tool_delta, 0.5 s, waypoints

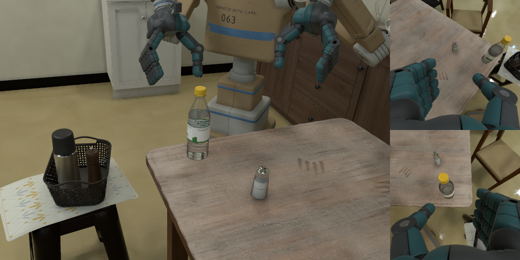R -40 377 1006, 20 82 -53, -93 0 -37, 101, tips 0 -65 180, 43 62 183, 14 62 183, -14 62 183, -43 62 183. L 305 335 982, -30 76 -58, -89 0 46, 89, tips 0 59 180, 43 -56 184, 14 -56 184, -14 -56 184, -43 -56 184. Camera 1369, 2 49 87, 100 -4 0

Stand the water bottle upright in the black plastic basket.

R529475486509501488501t500499500i500500500m500500500r500500500l500500500 L500500500500500500501t500501500i500500500m500500500r500499500l500500500
